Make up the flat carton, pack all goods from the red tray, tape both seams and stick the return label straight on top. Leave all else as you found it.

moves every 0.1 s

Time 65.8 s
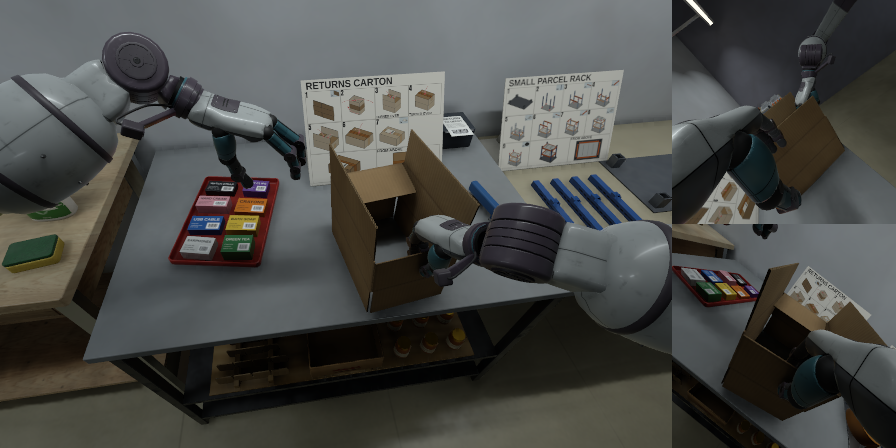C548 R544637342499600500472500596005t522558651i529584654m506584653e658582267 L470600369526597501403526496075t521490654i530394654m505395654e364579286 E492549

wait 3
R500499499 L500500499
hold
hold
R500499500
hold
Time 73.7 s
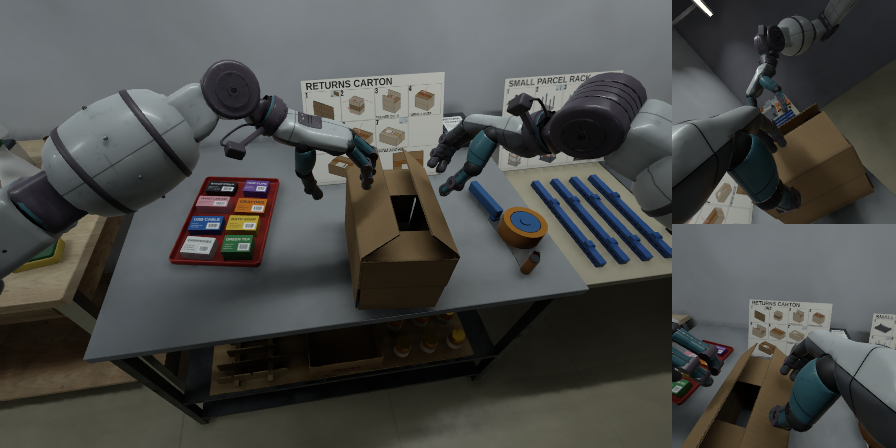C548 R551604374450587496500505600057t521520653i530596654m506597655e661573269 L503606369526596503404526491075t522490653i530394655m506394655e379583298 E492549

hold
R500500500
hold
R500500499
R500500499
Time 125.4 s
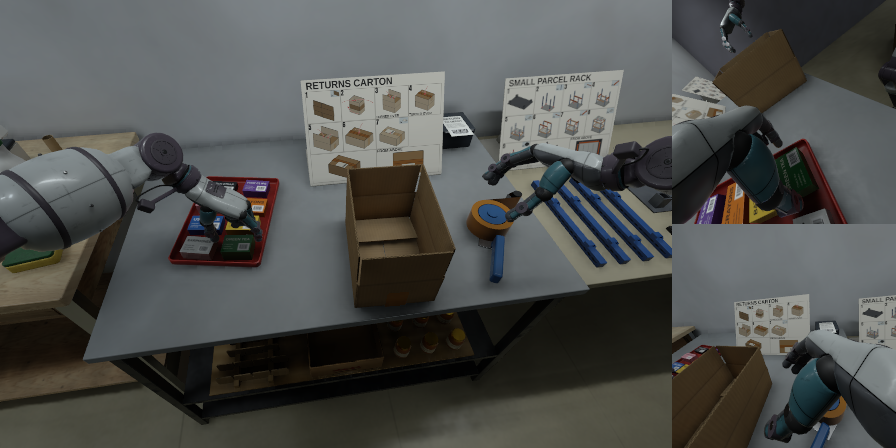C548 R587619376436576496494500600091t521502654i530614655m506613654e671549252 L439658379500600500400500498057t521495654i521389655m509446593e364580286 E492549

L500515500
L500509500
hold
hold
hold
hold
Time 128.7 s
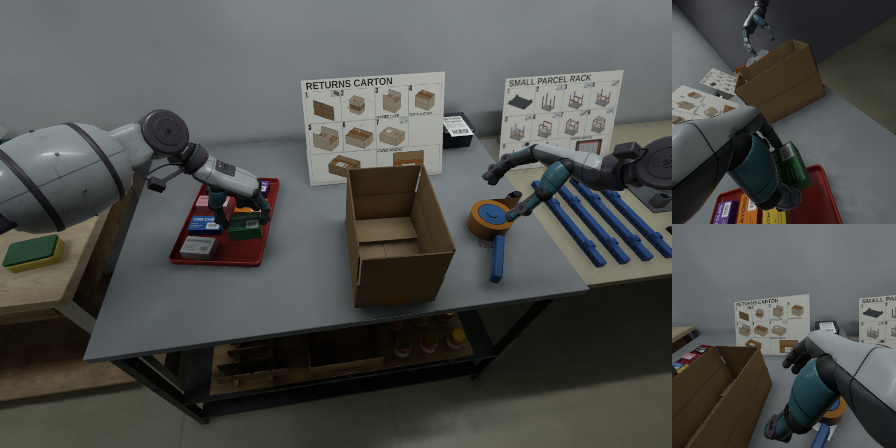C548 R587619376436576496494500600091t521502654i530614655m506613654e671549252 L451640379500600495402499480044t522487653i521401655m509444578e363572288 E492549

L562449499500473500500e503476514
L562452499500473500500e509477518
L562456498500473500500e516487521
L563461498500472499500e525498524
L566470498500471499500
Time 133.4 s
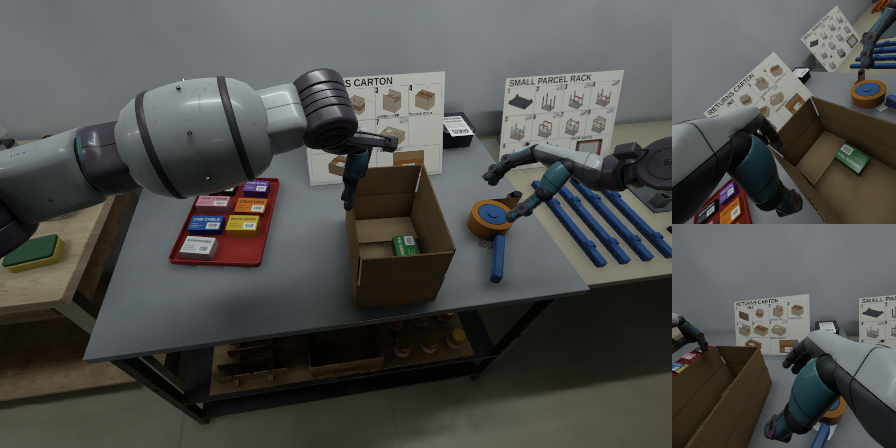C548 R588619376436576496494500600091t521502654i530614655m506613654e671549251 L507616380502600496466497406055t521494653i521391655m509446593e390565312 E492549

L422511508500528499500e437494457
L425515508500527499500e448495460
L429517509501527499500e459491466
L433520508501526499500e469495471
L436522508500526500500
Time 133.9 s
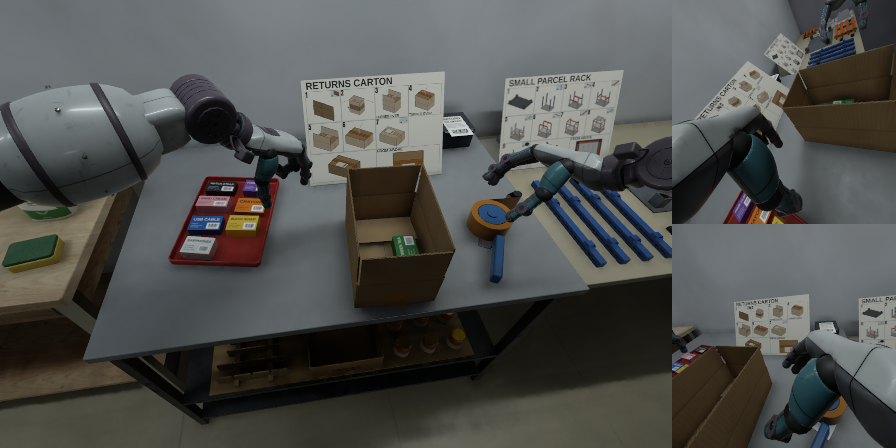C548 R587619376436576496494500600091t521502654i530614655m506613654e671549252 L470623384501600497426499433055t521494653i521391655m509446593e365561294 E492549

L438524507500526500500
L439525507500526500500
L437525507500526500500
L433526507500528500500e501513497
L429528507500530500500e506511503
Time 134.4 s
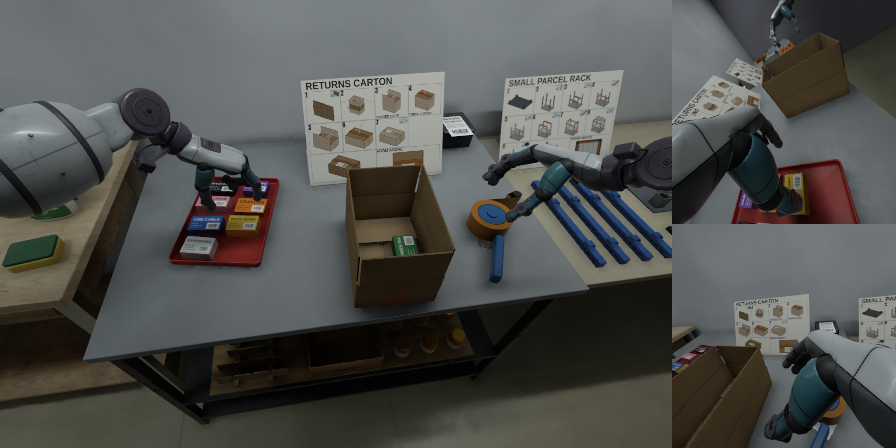C548 R587619376436576496494500600091t521502654i530614655m506613654e671549252 L439635388500600499403500474055t521494653i521391655m509446593e361568287 E492549

L427529508501531500500e513510511
L438525507500527501500e516508514
L465515503500516501500e511503511
L489506501
hold
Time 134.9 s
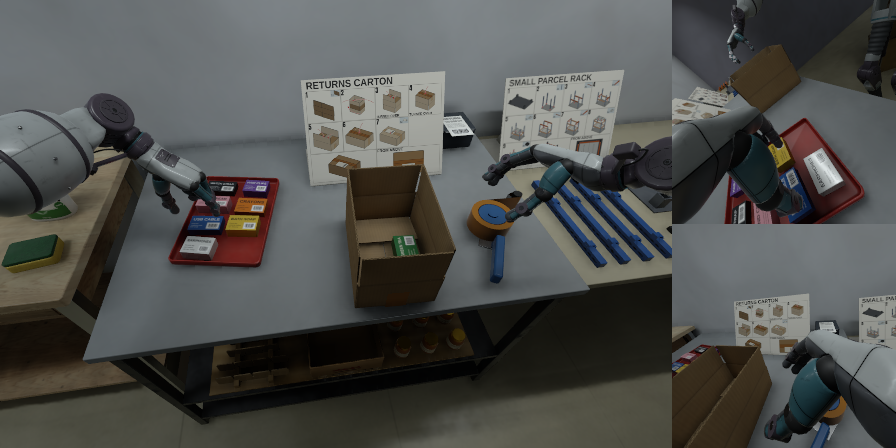C548 R587619376436576496494500600091t521502654i530614655m506613654e671549251 L415644390502600501400502510055t521494653i521391655m509446593e365572290 E492549

hold
hold
hold
L499501501
hold
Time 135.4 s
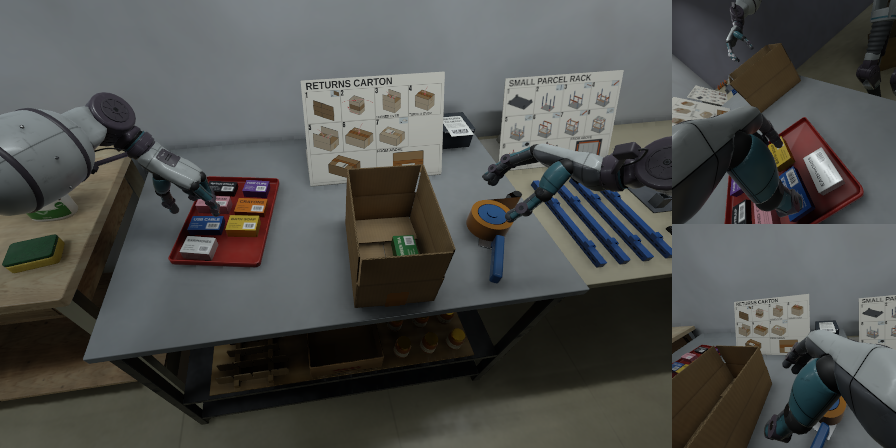C548 R587619376436576496494500600091t521502654i530614655m506613654e671549251 L415644390500600500400500509055t521494653i521391655m509446593e365571291 E492549

L500501500
hold
hold
L500511487t500501500i500498500
L499522474t500502500i500497500
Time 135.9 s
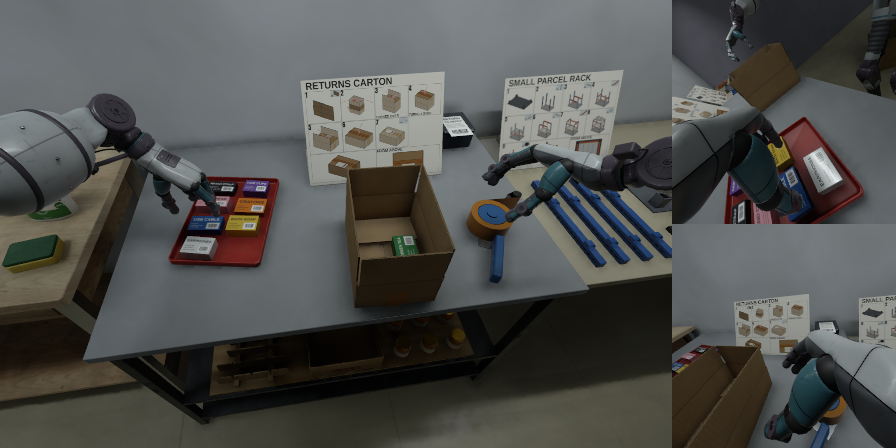C548 R587619376436576496494500600091t521502654i530614655m506613654e671549251 L415646389500600500400500509056t521494653i521390655m509446593e364572289 E492549

L498529470
L498525477500500500500
L499523487
L500522496e501506499
L501519500
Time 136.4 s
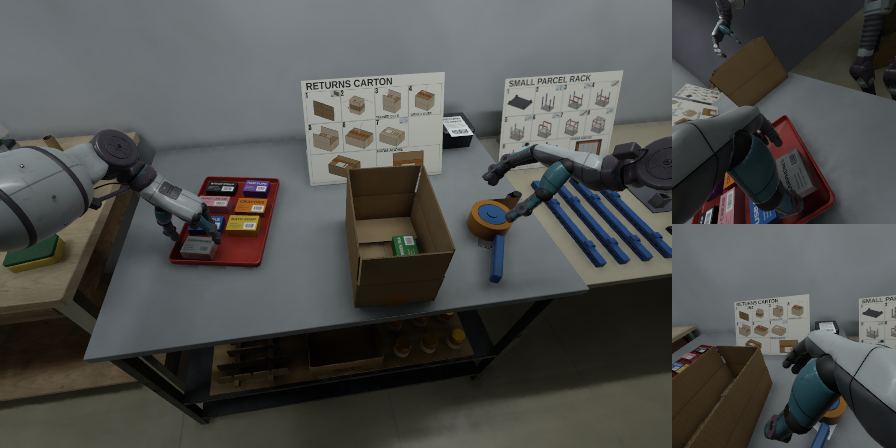C548 R587619376436576496494500600091t521502654i530614655m506613654e671549252 L414659379500600500400500509058t521496653i521388655m509446593e361577282 E492549

L500514500
L500508500
hold
hold
hold
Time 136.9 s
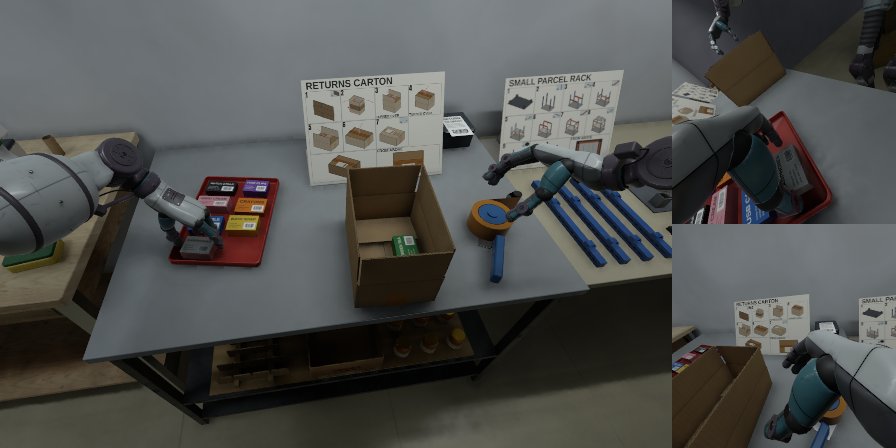C548 R587618376436576496494500600091t521502654i530614655m506613654e671548251 L414662379500600500400500510058t521496653i521388655m509446593e361579283 E492549

hold
hold
hold
L500499499
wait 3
L500501501497500500500t500497500i500504500
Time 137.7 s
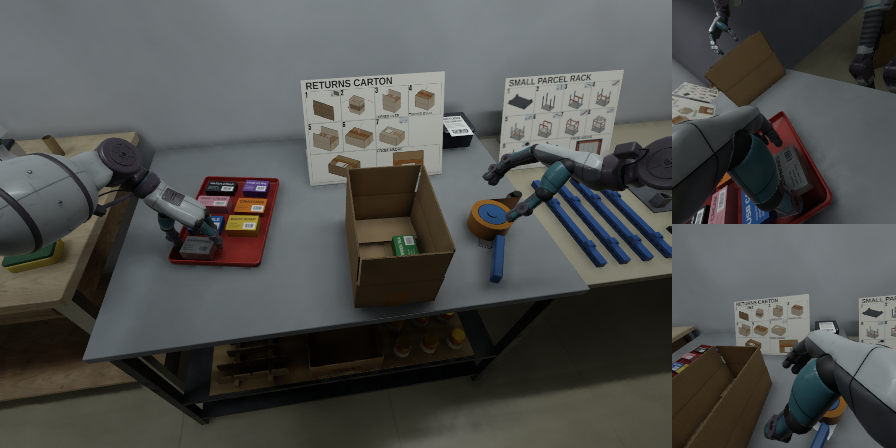C548 R587619376436576496494500600091t521502654i530614655m506613654e671548251 L414662379500600500400500509058t521496653i521388655m509446593e361579282 E492549

L500502501495500500500t500496500i500505500
L500505501t500496500i500505500
L500509501t500496500i500505500
L500507500t500496500i500505500
Lt500496500i500505500
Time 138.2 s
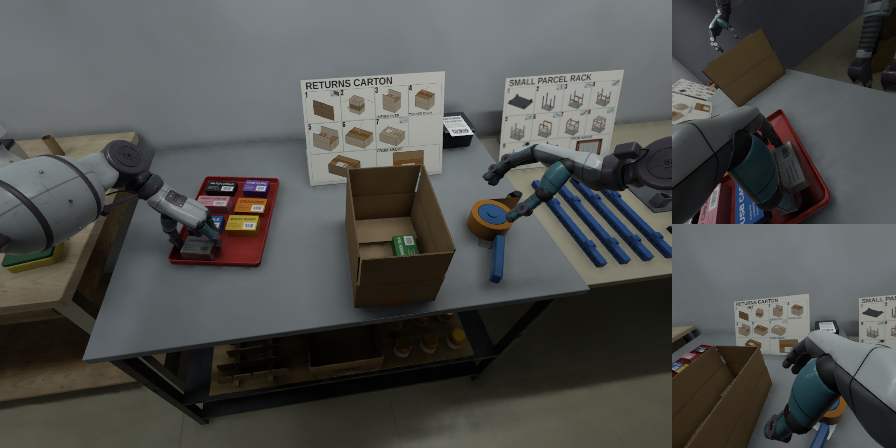C548 R587619376436576496494500600091t521502654i530614655m506613654e671548251 L414665379500600496400501509048t521490653i521396655m509446593e364580285 E492549

Lt500496500i500505500
L500500500t500497500i500503500m500500499
Lt500492500i501508500m500500497
Lt501486499i502513499m500501496
L500499500i502514499m500500496
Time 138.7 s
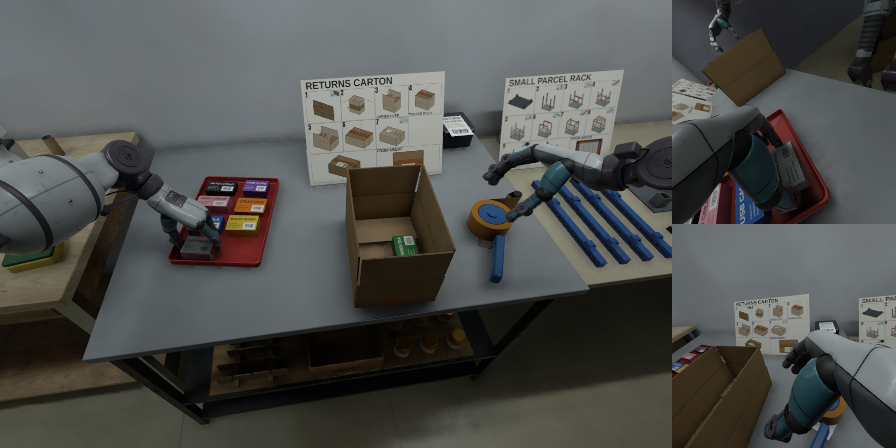C548 R587619376436576496494500600091t521502654i530614655m506613654e671548251 L414665379500600496400500509045t522488653i522398655m509446590e364580285 E492549

L500492500t501485499i501515499m500500496
L500483500t500485499i501515499m500500496
L503470500500499500500m500500496
L510461500500496500500m500500496e490481496
L531456499499488501500e488480495
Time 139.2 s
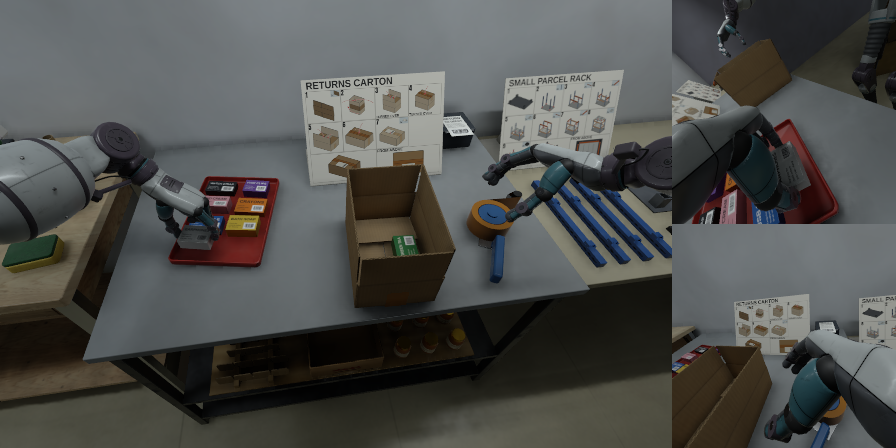C548 R587619376436576496494500600091t521502654i530614655m506613654e671549252 L417652379500600496400500505045t521488653i522399655m509446583e361576284 E492549

L551456499499480501500t501485499m500500496e489482495
L567460497499475500500e492486497
L571458499500473500500e495482502
L573460498500473499500m500498498e501481508
L572461498500473499500
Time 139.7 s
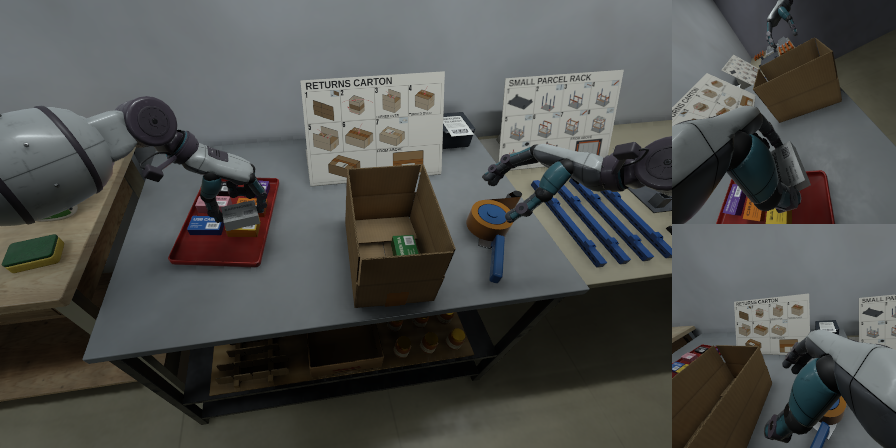C548 R587619376436576496494500600091t521502654i530614655m506613654e671549252 L451631378500600494408497462046t521488653i522399655m509445579e358566285 E492549

L570461499500473499500
L570465498500474499500
L572469498501473500500e527510527
L574471499501472500500e538522532
L576477499500471500500
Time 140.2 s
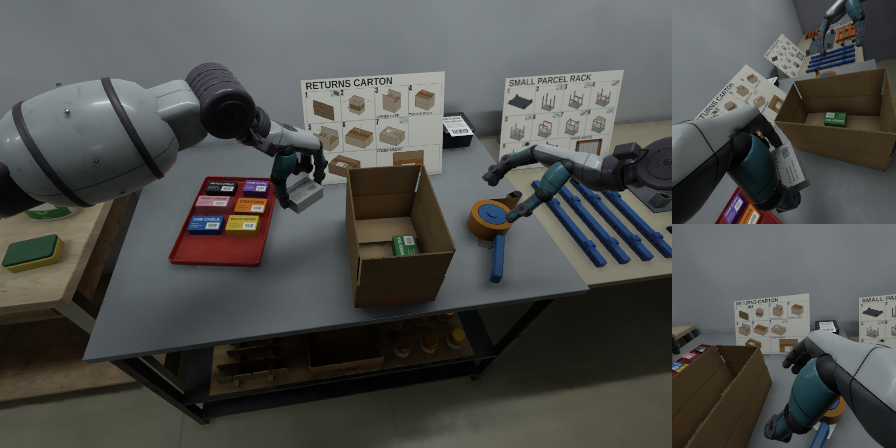C548 R587619376436576496494500600091t521502654i530614655m506613654e671549251 L487615377503600493436496423046t521488653i522399655m509444578e370565297 E492549

L578480500501470500500
L580487499501470501500
L581494498500470501500e577504544
L579499499500470501500e583503540
L575504499501471502500e586504533
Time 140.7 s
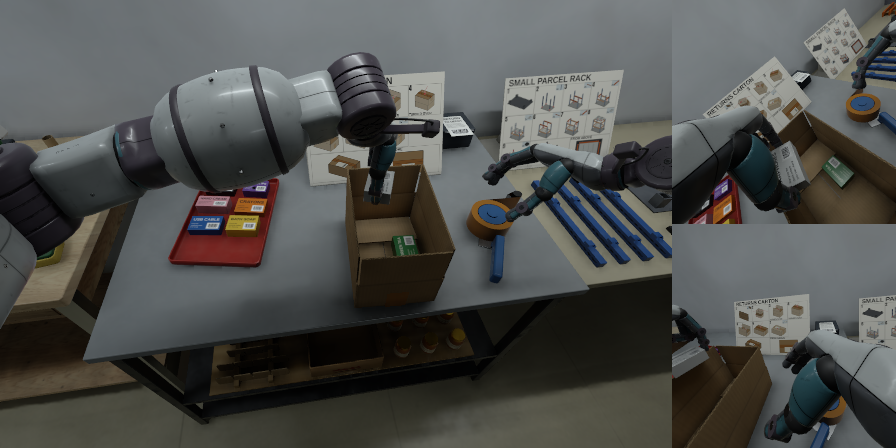C548 R587619376436577496494500600091t521502654i530614655m506613654e671549252 L526611377505600494483495402046t521488653i522399655m509444578e403568318 E492549

L562516498501476502500e577511522
L548527499501482501500e560515512
L528543499500489501500e537522502
L513555499500495501500e519528495
L503561500e507530490
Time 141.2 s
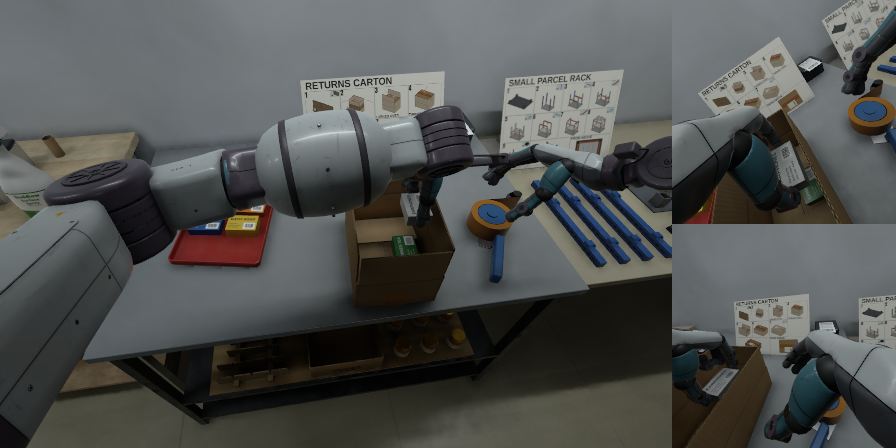C548 R587619376436576496494500600091t521502654i530614655m506613654e671549251 L544629376505600494506494400046t521488653i522399655m509444578e430577324 E492549

L499563500e503530489
L499555500501500500500e501526490
L500547500e502522491
L500535500e502516493
L499527500
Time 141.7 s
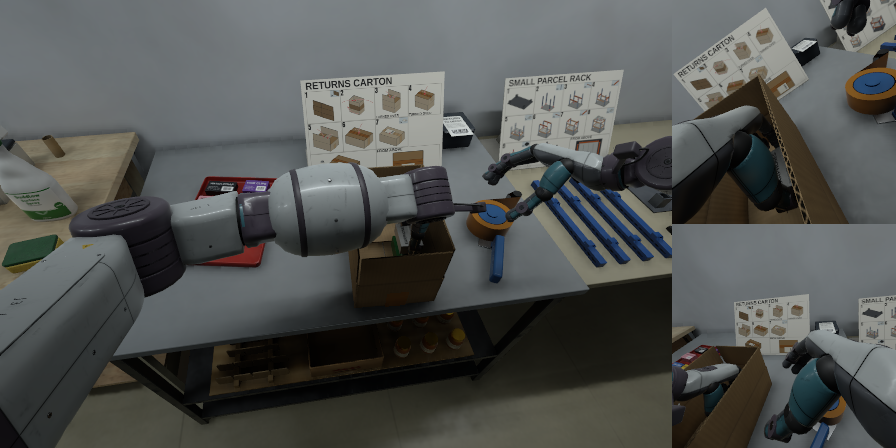C548 R587619376436576496494500600091t521502654i530614655m506613654e671549251 L544653376505600495506495400046t521488653i522399655m509444578e431588319 E492549

L499517500
L499507500
hold
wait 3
Lt501490500i500510500
Lt500498500i500502500
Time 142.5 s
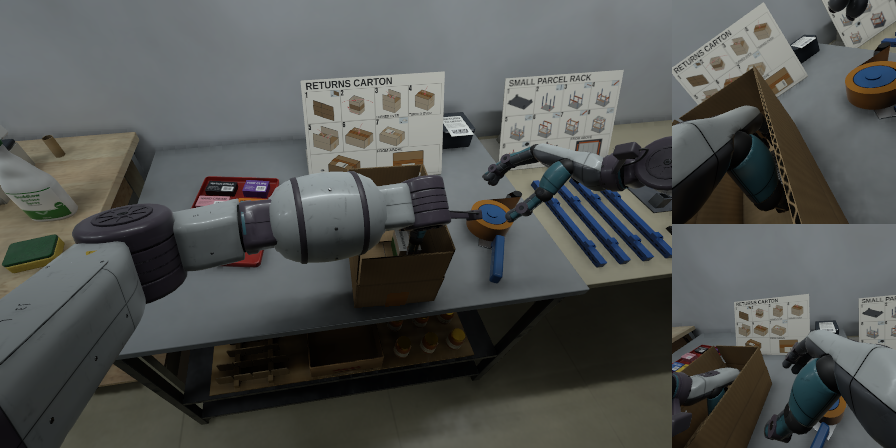C548 R587619376436576496494500600091t521502654i530614655m506613654e671549252 L544656376505600495506495400047t521488653i521398655m509444578e431591318 E492549

L500499500t500501500i501500500
Li501500500
L500498500t500501500i500499500
L500496500
L500484500t500503500i500497500
L500469500t500507500i500492500m500501505e498485507
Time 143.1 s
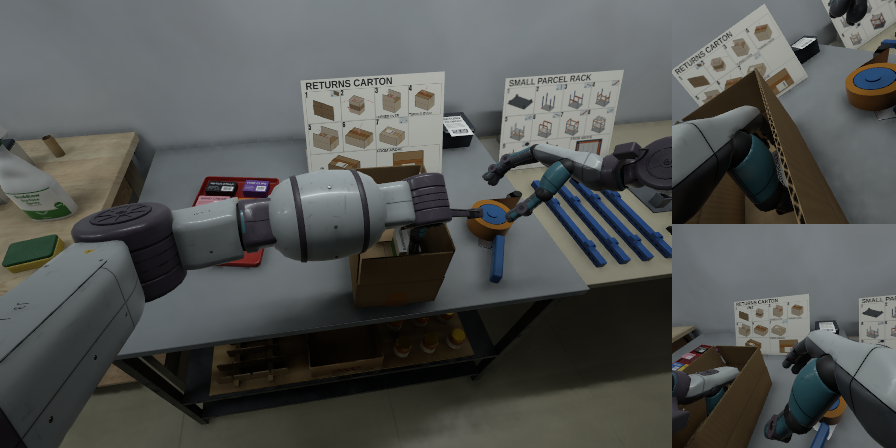C548 R587619376436576496494500600091t521502654i530614655m506613654e671549251 L544653376505600495506495400051t521491653i522395655m509444578e431590318 E492549

L500448501t500506500m500502509e497474511
L499434501t500502500i500496500m500502509e496468512
L493431502m500500507e492467511
L483439504m500500505e485469508
L465456510m500500504e470476502
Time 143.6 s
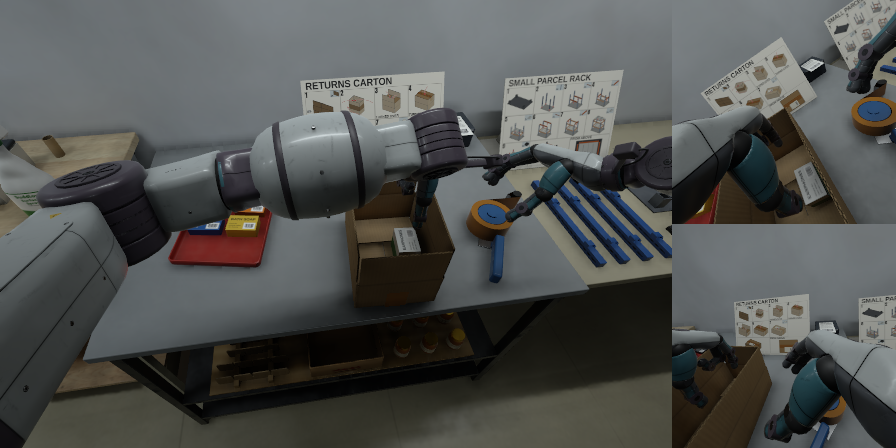C548 R587619376436576496494500600091t521502654i530614655m506613654e671549252 L541624377505600496506496400058t521495653i522389655m509446590e427576324 E492549

L448470516500501501500e456482495
L431487521e443489486
L422496523500502501500e437493480
L418502524e437495475
L419506523500502501500e441497472
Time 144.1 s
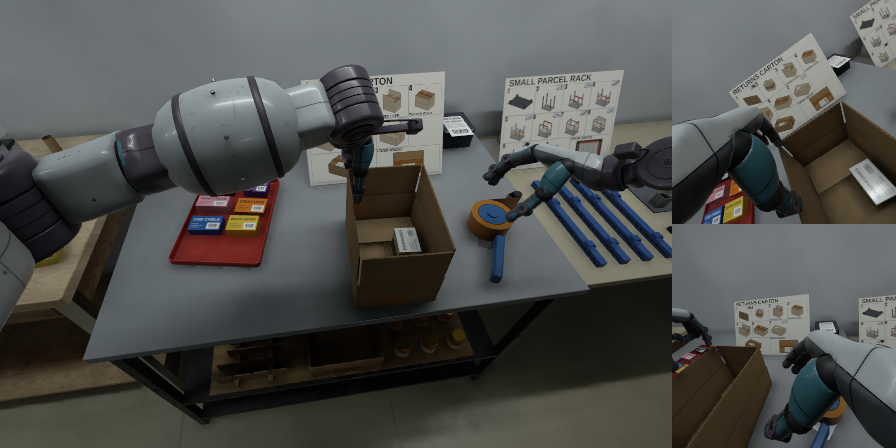C548 R588619376436576496494500600091t521502654i530614655m506613654e671549251 L507616387503600496504496400057t521495653i522389655m509446592e400570316 E492549

L421508524e446497470
L423513523501501500500e451499469
L424519522501501500500e456501469
L425521522501502501500e461501470
L425522522501502501500e466501472
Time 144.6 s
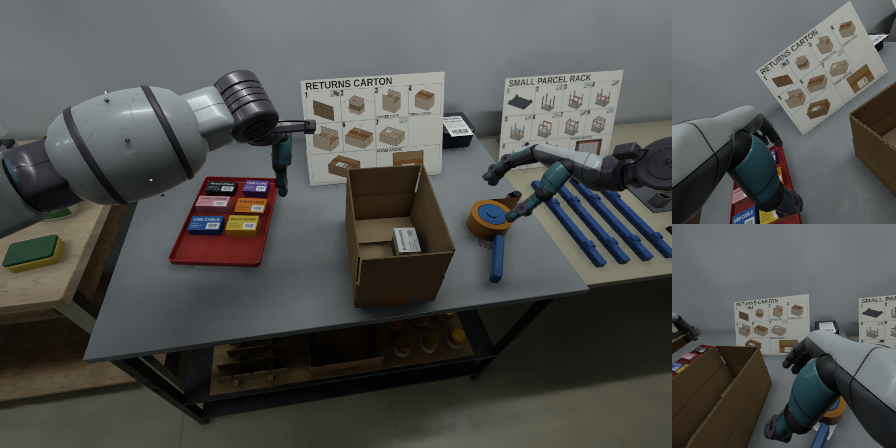C548 R587619376436576496494500600091t521502654i530614655m506613654e671549252 L468624399502600497501497400057t521495653i522389655m509446592e375569301 E492549

L426523522e470501473
L426524521501501501500e475502475
L427524521501502501500e479502477
L426524521e482502480
L426524522502501500500e486502484
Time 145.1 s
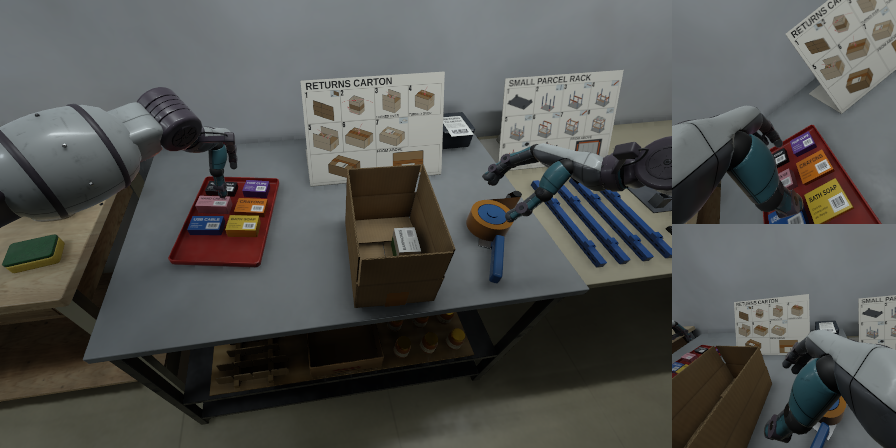C548 R587619376436576496494500600091t521502654i530614655m506613654e671549252 L430636410501600498498498400057t521495653i522389655m509446592e363570289 E492549

L426524521502501501500e490503487
L431522520502502501500e494503492
L455515513
L483506505
hold
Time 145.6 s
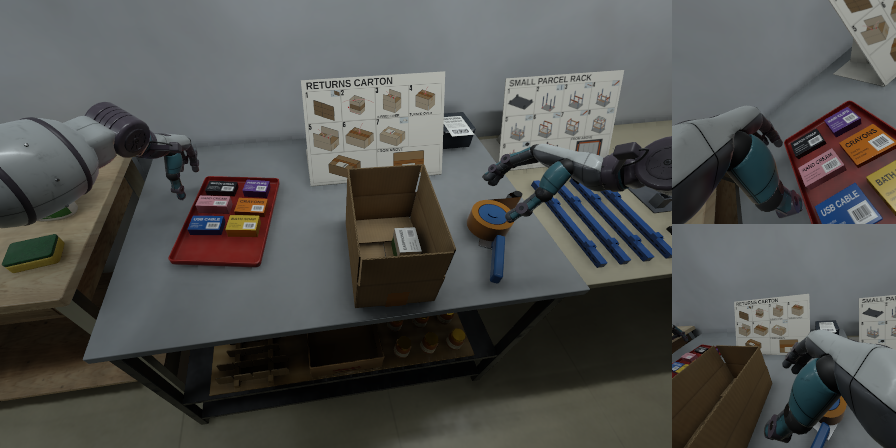C548 R588619376436577496494500600091t521502654i530614655m506613654e671549251 L403644418501600500495500400057t521495653i522389655m509446592e361571285 E492549

hold
hold
hold
hold
L501501500
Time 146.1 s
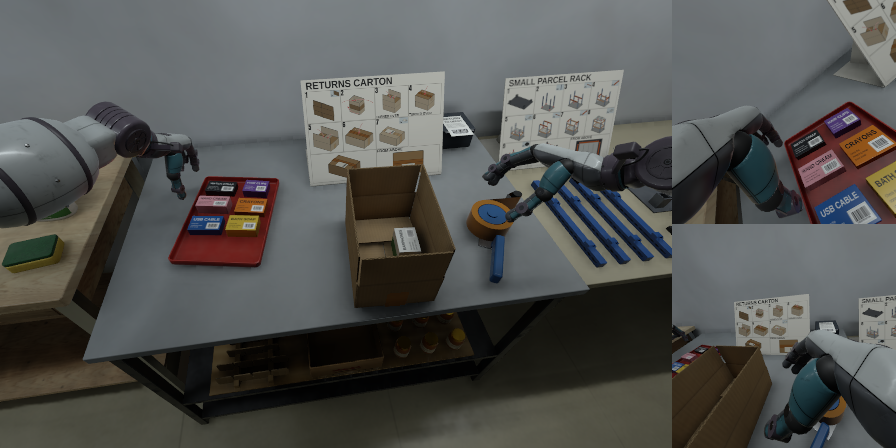C548 R587619376436576496494500600091t521502654i530614655m506613654e671549251 L403644418500600500496500400057t521495653i522389655m509446592e361571285 E492549

hold
hold
hold
hold
L503503500t501496500i500503500
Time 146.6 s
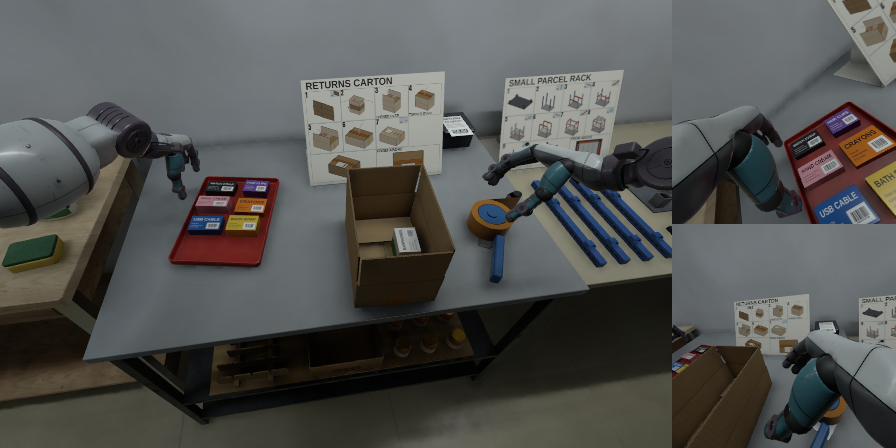C548 R587619376436576496494500600091t521502654i530614655m506613654e671549251 L404644418500600500496500400057t521495653i522389655m509446592e361571286 E492549

L507506500t501493500i500506500
L509509500t500490500i500509500
L509508500t500489500i500510500
L509508500t500490500i500511500
L509508500t500499500i500502500
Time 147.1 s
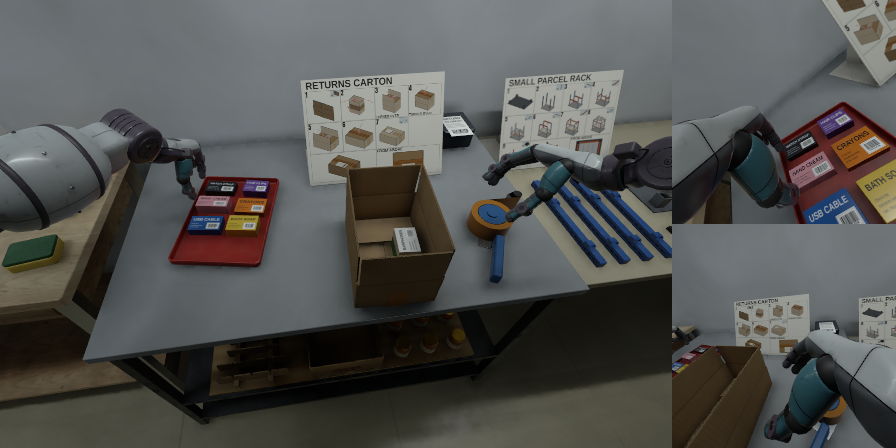C548 R587619376436576496494500600091t521502654i530614655m506613654e671549251 L408648418500600500496500400036t522481653i522403655m509446592e362573287 E492549

L509509500t500494499i500506499m500500498
L509508500t499500500i500503500m500500501
L509508500t500501500i500501500m500500501
L509508500t500496500i500505500m500499500
L508510500t500499500i500501500m500499500
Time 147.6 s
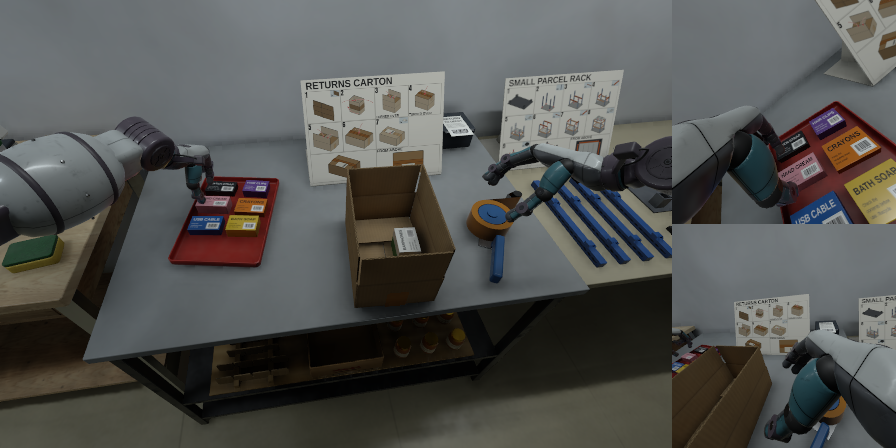C548 R587619376436576496494500600091t521502654i530614655m506613654e671549252 L413653418500600500496500400031t521478653i522408655m509446592e364575288 E492549

L506513500t500497500i500503500
L503517500t500501500i500498500m500500501e505505502
L502520500e505506502
L500518501e504506502
L500516500
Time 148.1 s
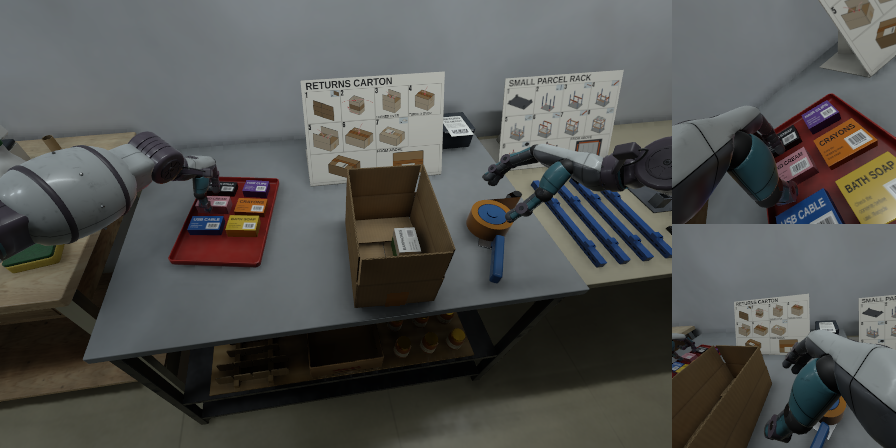C548 R587619376436576496494500600091t521502654i530614655m506613654e671549251 L414661418500600500496500400032t521479653i522406655m509445593e367578289 E492549

L500508500
hold
hold
hold
L500501500500500505500t500498500i500501500
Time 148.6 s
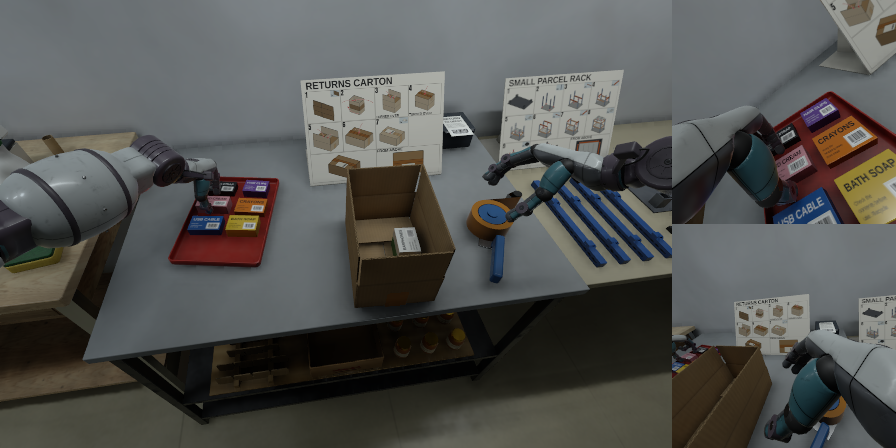C548 R587619376436576496494500600091t521502654i530614655m506613654e671549252 L414663418500600500496500400032t521479653i522406655m509445593e367579289 E492549

L501502500500500509500t500495500i500505500
L503504500500500507500
L502505500t500496500i500505500
L500504500500500501500t500496500i501505500
Li501505500
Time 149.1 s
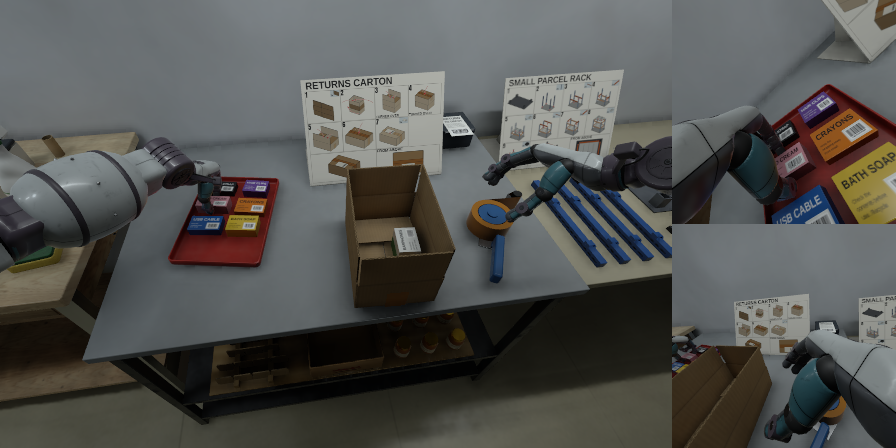C548 R587619376436576496494500600091t521502654i530614655m506613654e671549251 L414664418491600500496500400023t521473653i523413655m509445593e369580290 E492549

Lt500501500i501504500
Lt500499500i500501500
Lt500493499i500506499m500500498
Lt501487498i501511498m500501496
L500499500t501486497i501512497
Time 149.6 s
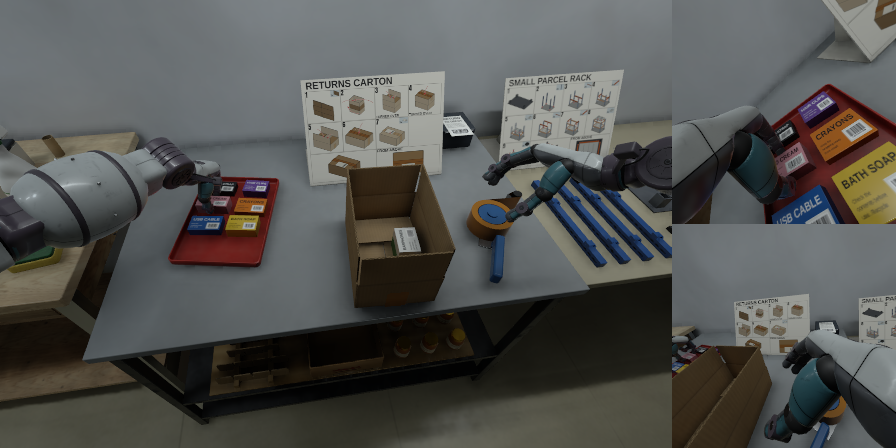C548 R587619376436576496494500600091t521502654i530614655m506613654e671549251 L414664418491600500496500400020t521471653i523416655m509446590e369580291 E492549

L500493500t501485497i502514497m500500496
L501484500m500500496
L503470500m500500496
L508459498m500500496e492481500
L526452493500499500500e495480503
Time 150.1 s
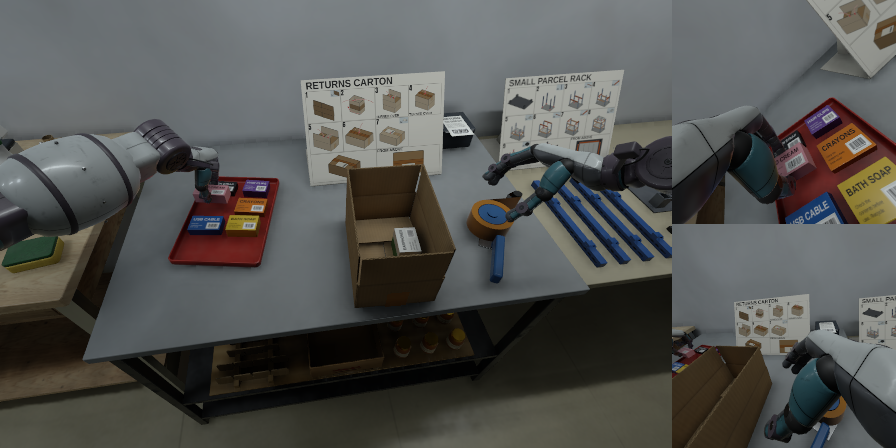C548 R587619376436576496494500600091t521502654i530614655m506613654e671549251 L416651417491600501496500400019t521471653i523416655m509446584e367576290 E492549

L545451488500498500500m500500496e500483507
L560452484e507487513
L565452483499498500500m500499497e512486517
L567452483e517486521
L567454483499498500500e521486524
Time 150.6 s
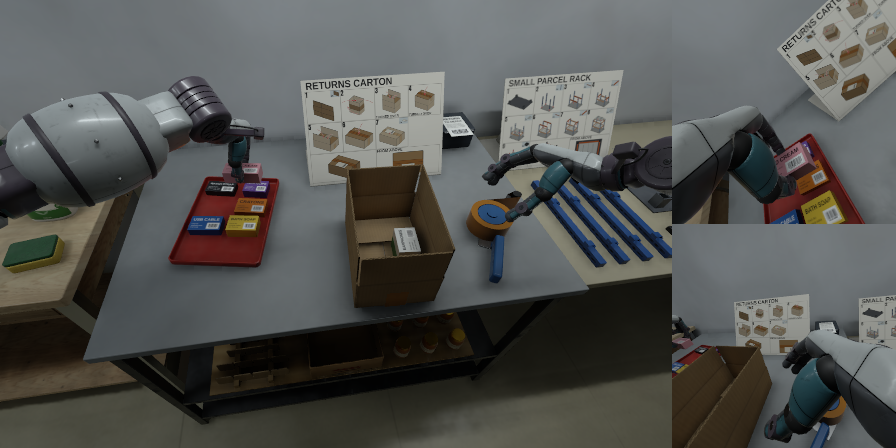C548 R587619376436576496494500600091t521502654i530614655m506613654e671549252 L446627409492600501499501400020t521471653i523416655m509445580e370568296 E492549

L567459482e526488526
L569463482499498500500e531489528
L572470482e536492530
L573478481499498500500e541495531
L575485480e546498530
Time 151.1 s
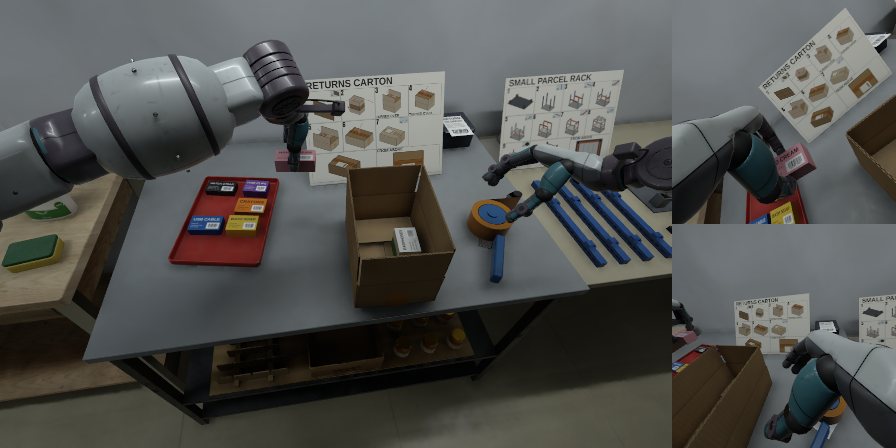C548 R587619376436576496494500600091t521502654i530614655m506613654e671549251 L482611399492600500502500400020t521471653i523416655m509445580e385564310 E492549

L574489481500498501500e550499528
L575497480500498501500e554502526
L572503481500498500500e555504523
L562512483e549508517
L548523487500499500500e540513510
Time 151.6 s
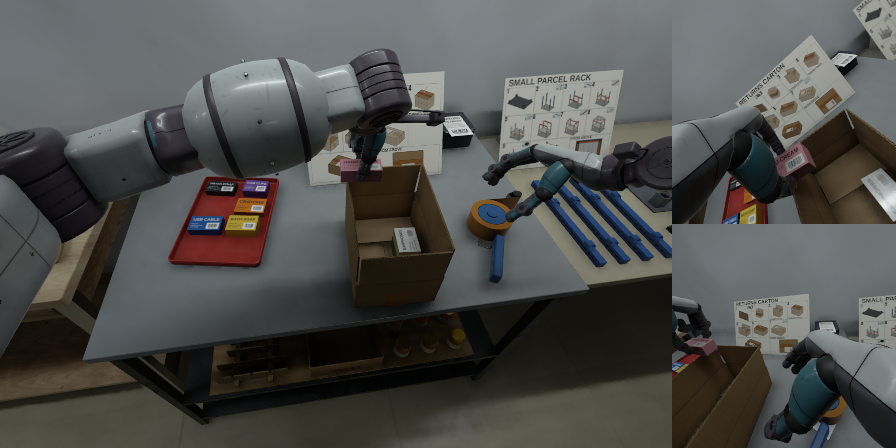C548 R587619376436576496494500600091t521502654i530614655m506613654e671549252 L516613390491600500505500400020t521471653i523416655m509445580e411565322 E492549

L530538491e527521503
L515549496e515526497
L505559499e507530493
L501562500e504530491
L499563500e504530490
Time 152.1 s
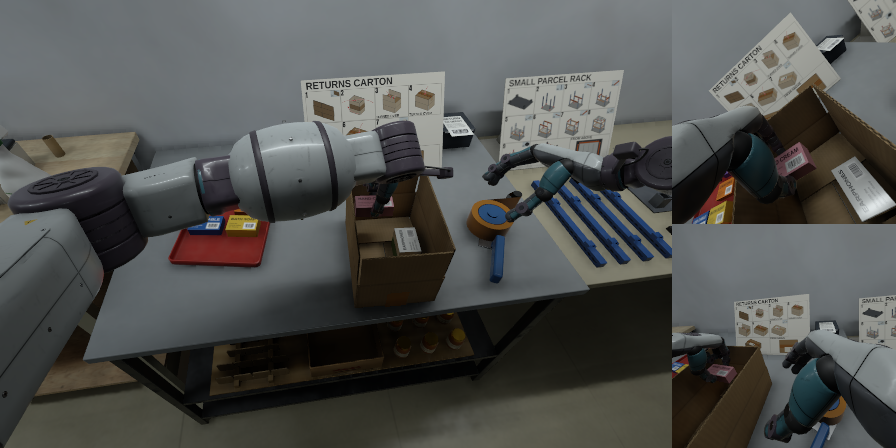C548 R587619376436577496494500600091t521502654i530614655m506613654e671549251 L523640388491600499506500400020t521471653i523416655m509445580e420578321 E492549

L499560499e504528490
L500550500e504523492
L500540500e504519493
L499530500e503514494
L499522500
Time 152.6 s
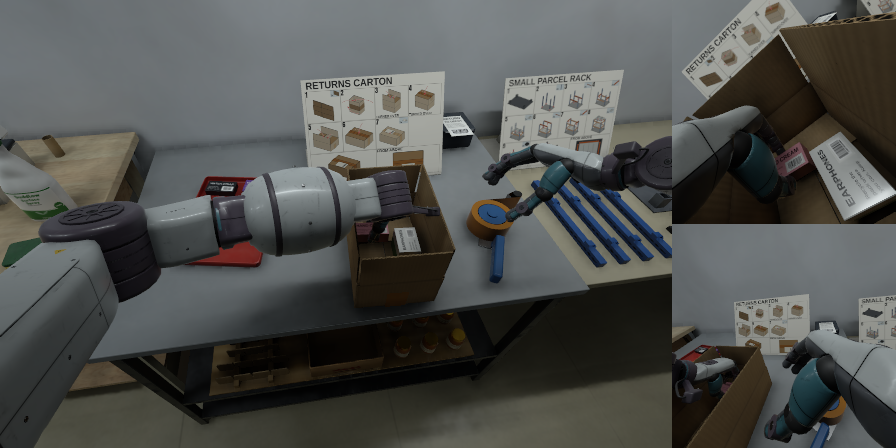C548 R587619376436576496494500600091t521502654i530614655m506613654e671549251 L523662388491600499506500400020t521471653i523416655m509445580e423589317 E492549

L499513500
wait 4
Lt502489498i502510498m500499499
Lt501496499i501504499m500500499
L500499500t500501500i500499500m500501500
Lm500501501
L500498500t500501500
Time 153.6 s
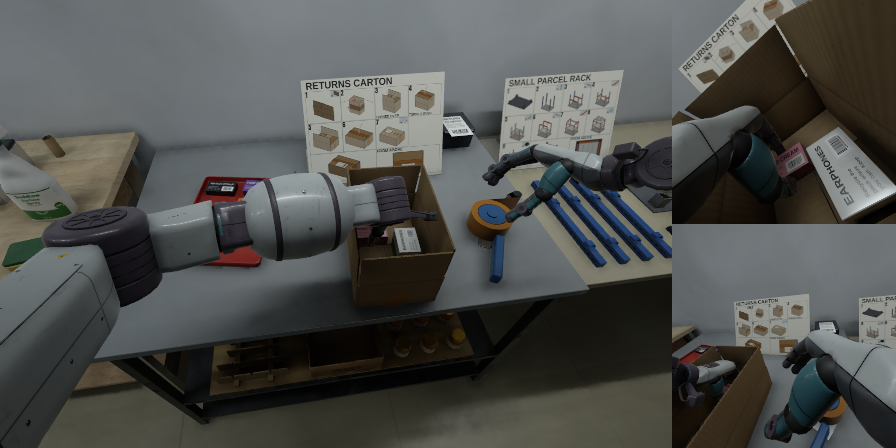C548 R587619376436576496494500600091t521502654i530614655m506613654e671549252 L523664388492600500506500400022t521473653i523414655m509445580e423591316 E492549

L500496500t500501500i500499500
L500484500t500503500i499497500
L500468500t500507500i499492500m500500504e496485506
L500448501t500506500m500500507e494474510
L500434500t500502500m500500507e493468512
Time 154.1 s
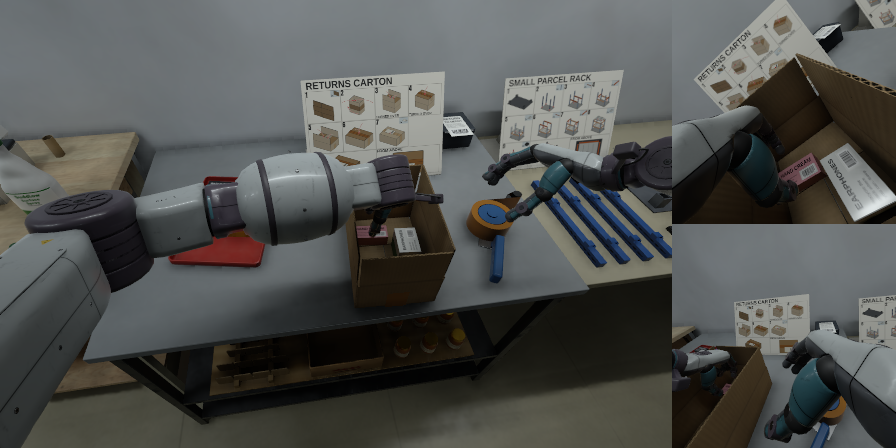C548 R587619376436576496494500600091t521502654i530614655m506613654e671549252 L523648389492600500506501400032t521479653i522406655m509446585e421585318 E492549

L498427500m500500507e493465512
L494427500m500500506e491465510
L480439502e481470504
L463455503499500500500e467477496
L442474505e450485486
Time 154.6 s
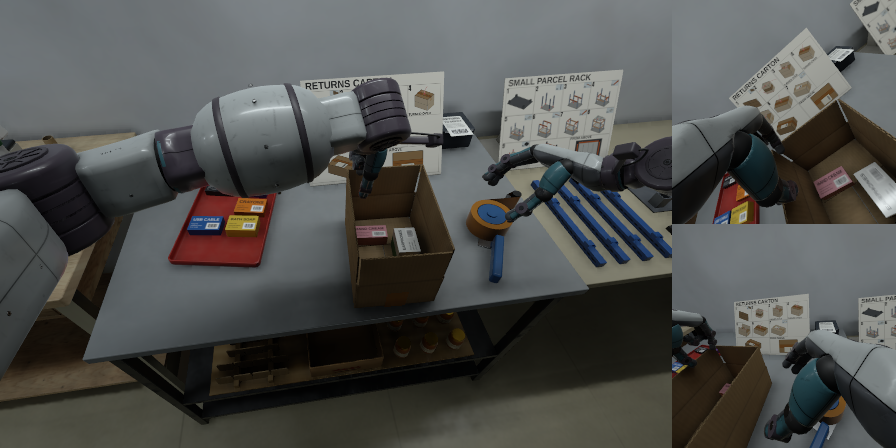C548 R587619376435576496494500600091t521502654i530614655m506613654e670549252 L512618389492600500505501400032t521478653i522406655m509446592e411570321 E492549

L426486507499501499500e438491477
L417499507m500500501e433496468
L415504507499501498500e434497463
L417507507e439497460
L418513506500501498500e444500458
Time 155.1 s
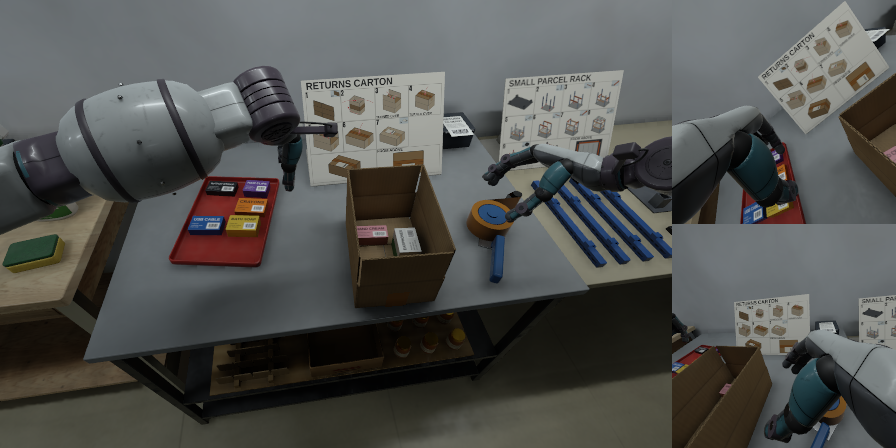C548 R587619376436576496494500600091t521502654i530614655m506613654e671549252 L471619393494600500504500400032t521478653i522406655m509446593e380567305 E492549

L421518506e450502458
L422523507500501498500e456502458
L424528506e463503460
L424529507500501498500e467502461
L426532506500501498500e472503463
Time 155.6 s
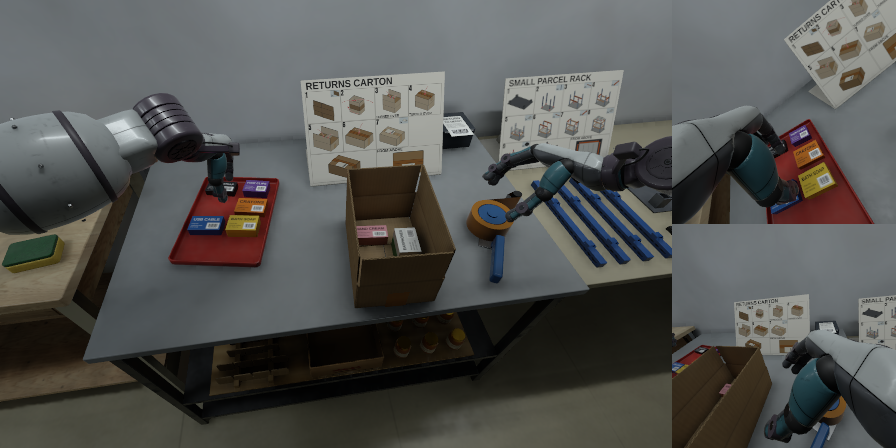C548 R588619376436576496494500600091t521502654i530614655m506613654e671548251 L432631396497600500502500400032t521478653i522406655m509446593e359567285 E492549

L425532506500502498500e476503466
L425531506e480502469
L430531505501501498500e484502475
L456520503
L483507502
